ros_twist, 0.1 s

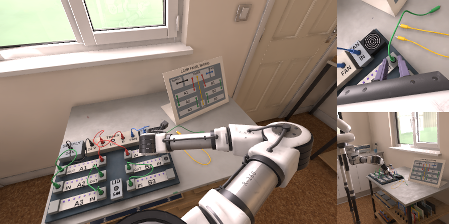R 650 -106 59, 49 -28 -82, -50 -86 0, 26. Base. Camera 249 -23 658, 70 -20 -69, -28 -96 0

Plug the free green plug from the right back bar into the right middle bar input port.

twist: {linear: {x: -0.018, y: 0.010, z: 0.026}, angular: {x: 0.00, y: 0.00, z: 0.00}}
gripper: {position: 0.026}
cmd_vel: {linear: {x: 0.000, y: 0.000}, angular: {z: 0.00}}
